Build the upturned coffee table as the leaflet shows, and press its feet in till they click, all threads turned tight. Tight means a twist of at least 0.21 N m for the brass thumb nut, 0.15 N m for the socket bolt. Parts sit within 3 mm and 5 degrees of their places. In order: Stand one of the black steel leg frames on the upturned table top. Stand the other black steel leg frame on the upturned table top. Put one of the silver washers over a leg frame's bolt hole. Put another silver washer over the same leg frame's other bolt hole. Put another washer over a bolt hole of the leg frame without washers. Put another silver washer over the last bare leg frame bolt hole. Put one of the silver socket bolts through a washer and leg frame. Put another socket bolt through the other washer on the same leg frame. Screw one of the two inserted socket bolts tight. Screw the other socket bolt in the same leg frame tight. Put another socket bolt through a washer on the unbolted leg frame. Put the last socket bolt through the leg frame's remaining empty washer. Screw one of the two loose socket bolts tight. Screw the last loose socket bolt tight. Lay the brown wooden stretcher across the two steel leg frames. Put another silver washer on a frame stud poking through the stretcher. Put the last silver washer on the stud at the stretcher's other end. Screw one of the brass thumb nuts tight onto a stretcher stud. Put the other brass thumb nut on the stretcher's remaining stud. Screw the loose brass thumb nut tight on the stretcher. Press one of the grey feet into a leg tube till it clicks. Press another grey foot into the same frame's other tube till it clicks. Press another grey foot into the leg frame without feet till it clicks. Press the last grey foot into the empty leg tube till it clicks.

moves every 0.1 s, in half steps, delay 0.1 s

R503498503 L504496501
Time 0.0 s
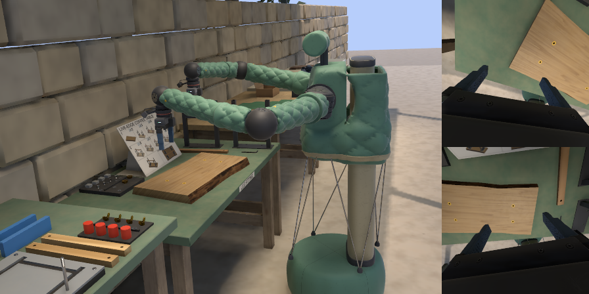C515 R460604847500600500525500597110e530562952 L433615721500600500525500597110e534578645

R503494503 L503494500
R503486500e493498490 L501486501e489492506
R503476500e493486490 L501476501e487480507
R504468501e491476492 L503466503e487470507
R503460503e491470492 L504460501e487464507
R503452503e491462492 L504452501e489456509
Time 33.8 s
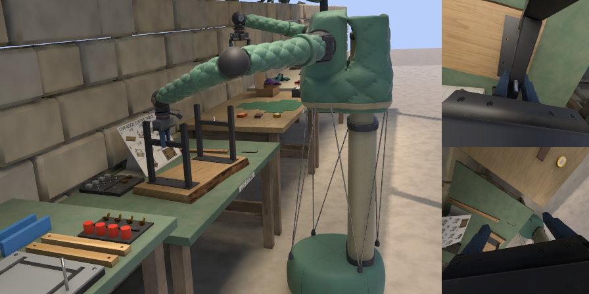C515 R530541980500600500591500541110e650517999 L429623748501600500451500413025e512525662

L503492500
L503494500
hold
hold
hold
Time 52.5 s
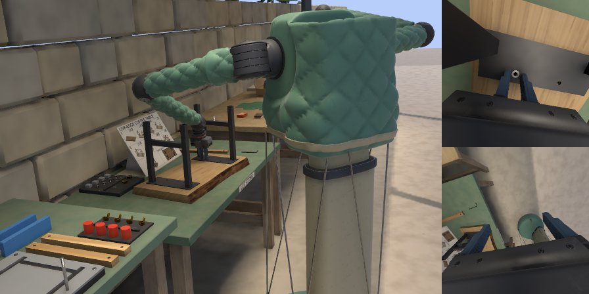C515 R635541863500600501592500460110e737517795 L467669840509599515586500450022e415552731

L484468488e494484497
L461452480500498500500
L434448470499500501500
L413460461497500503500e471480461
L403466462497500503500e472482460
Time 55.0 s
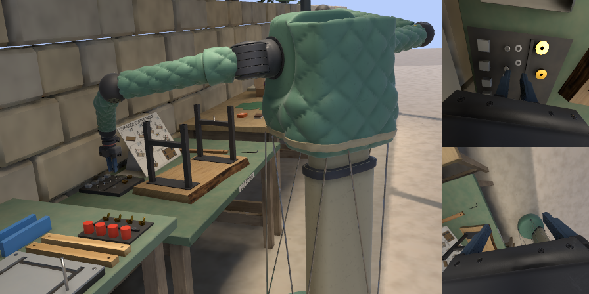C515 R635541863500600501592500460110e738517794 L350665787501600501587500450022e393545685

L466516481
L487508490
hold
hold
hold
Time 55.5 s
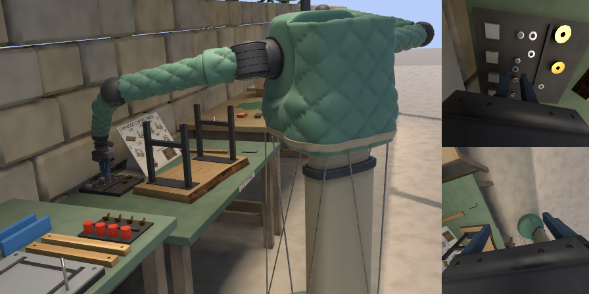C515 R635541863500600501592500460110e738517794 L345667784500600500587500450022e394548686

hold
L500516497
L500534497
L501538496
L500530497
L500520497
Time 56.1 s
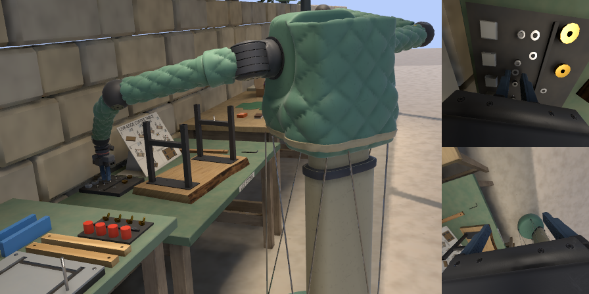C515 R635541863500600501592500460110e737517794 L345674784500600500587500450022e396553688

L503512497
L500502497
hold
hold
hold
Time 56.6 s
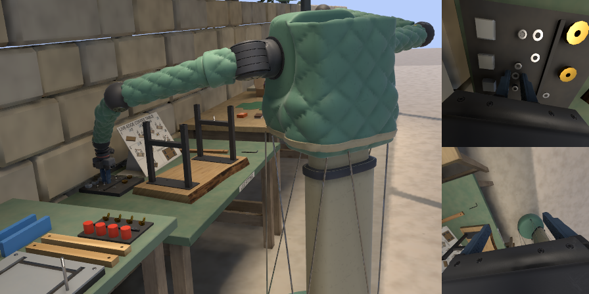C515 R635541863500600501592500460110e738517794 L345676784500600500587500450022e396554689

L501500499500500500491
hold
hold
hold
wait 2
L504484498
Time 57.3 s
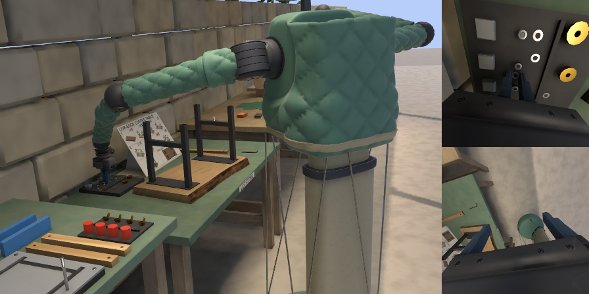C515 R635541863500600501592500460110e737517795 L345676784500600500587500450015e396554689

L510468501e499486513
L531458511
L558456523501500499500
L580454532
L591454538503500497500e500474511
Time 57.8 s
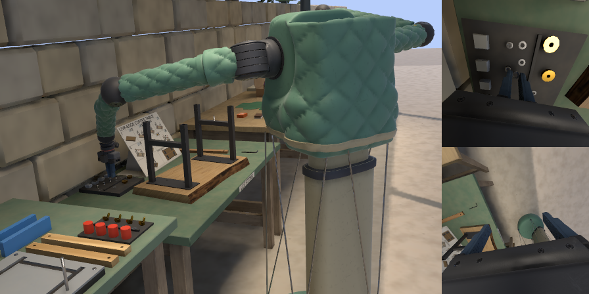C515 R635541863500600501592500460110e738517794 L356667789500600501587500450015e394546686

L596454539e502474516
L594458538503500497500e503478520
L597460538
L597458538504500498500
L597460535
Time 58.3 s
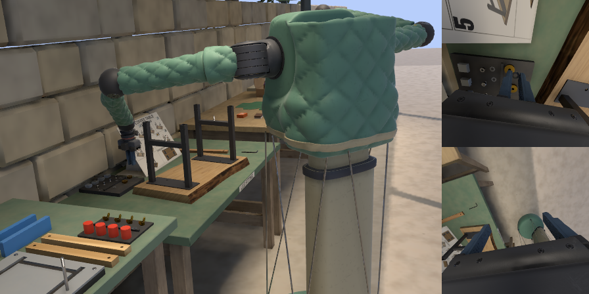C515 R635541863500600501592500460110e738517794 L381656800502600503587500451015e393539687

L597460535503500497500e508488535
L600462535503500497500e509488539
L601464533504500496500e509492537
L602472529504500496500e511496535
L605480526504500496500e514500544
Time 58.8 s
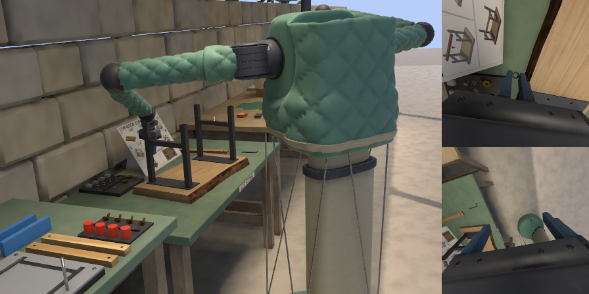C515 R635541863500600501592500460110e737517795 L408647810504600507587500451015e394535693

L605490523506502497500e515504545
L609500519e518512551
L608510518503500497500e519518549
L609514519504500496500e522520555
L608520518e525522557
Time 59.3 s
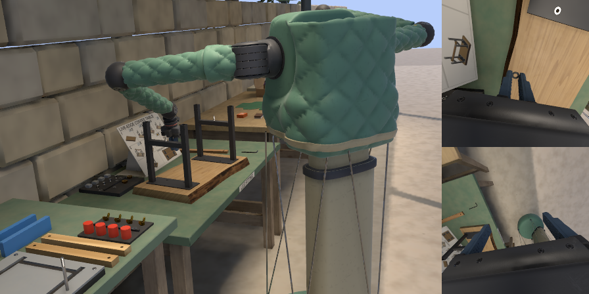C515 R635541863500600501592500460110e737517795 L437648816506599510587500450015e398536703

L609522516503500497500e528526560
L605524518504500498500e532530564
L602526518504500498500e534528563
L606526519503500497500e540532568
L605528518503500497500e542532568
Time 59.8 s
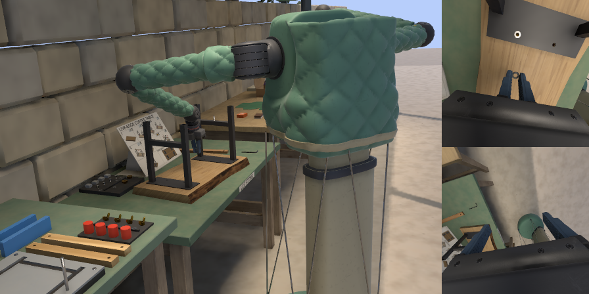C515 R635541863500600501592500460110e737517795 L465655822507599513587500450015e405541717

L602530518
L598530519504500498500
L578528517
L554524510
L524512504
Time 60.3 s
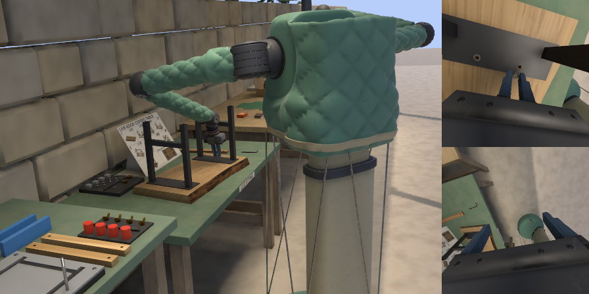C515 R635541863500600501592500460110e737517795 L488664827508599515587500450015e414549730

L507504498
hold
hold
hold
hold
hold
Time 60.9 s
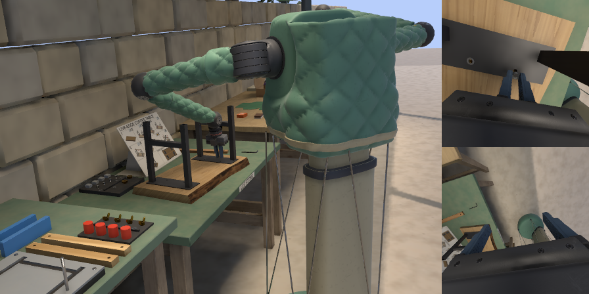C515 R635541863500600501592500460110e737517795 L489664827508599515587500450015e415550731

hold
hold
L500510500e513508515
L501522501
L501522501
